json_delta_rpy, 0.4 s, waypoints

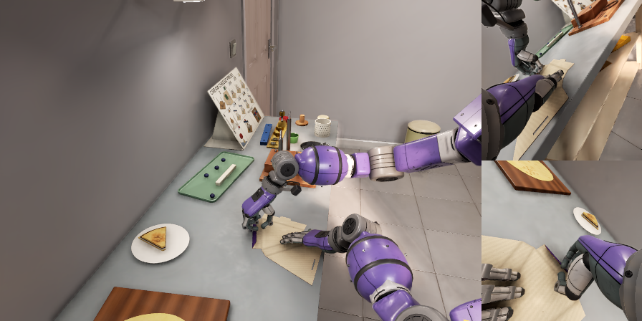R 580 -295 8, -10 -4 -99, 93 36 -10, 2, tips 17 33 106, 19 57 106, 6 44 74, -10 40 66. L 415 -210 -22, 7 -6 -100, -76 64 -9, 30, tips 56 -104 74, 27 -143 98, 4 -154 101, -18 -145 97. Base. Camera 526 537 703, 11 -87 -48, -99 -10 -3

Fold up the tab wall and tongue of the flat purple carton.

{"right": {"position": {"x": 13.0, "y": 0.3, "z": 14.8}, "grip": 0.06, "thumb": {"thumb_x": 0.0, "thumb_y": -0.1, "thumb_z": 0.0}, "index": {"index_x": -1.5, "index_y": 7.3, "index_z": 2.6}, "middle": {"middle_x": 0.7, "middle_y": 0.1, "middle_z": -0.2}, "ring": {"ring_x": 0.0, "ring_y": 0.2, "ring_z": -0.6}}, "left": {"position": {"x": -4.0, "y": 4.9, "z": -12.8}, "rotation": {"roll": 2.8, "pitch": 3.3, "yaw": 0.3}, "grip": 0.15, "thumb": {"thumb_x": 0.1, "thumb_y": 0.4, "thumb_z": 0.0}, "index": {"index_x": 0.0, "index_y": -1.3, "index_z": -2.8}, "middle": {"middle_x": 1.2, "middle_y": 27.5, "middle_z": 22.1}, "ring": {"ring_x": -0.1, "ring_y": 0.0, "ring_z": -0.1}}, "base": {"forward": 0.1, "left": 0.0, "turn_left": 0.0}}
